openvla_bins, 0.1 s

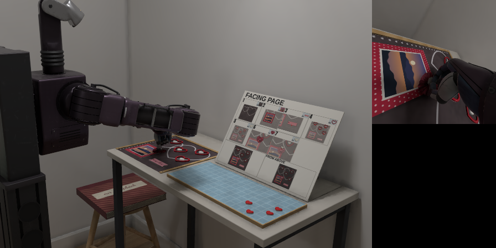R -107 104 1649, -1 95 30, 16 -29 94, 0, tips 14 31 91, 16 42 91, 5 37 62, -8 34 55, -18 33 50. Base. Camera 564, 1 -96 -27

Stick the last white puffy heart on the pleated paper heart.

128 128 128 128 128 128 0 128 130 128 128 128 128 128 128 128 128 128 128 128 128 128 128 128 128
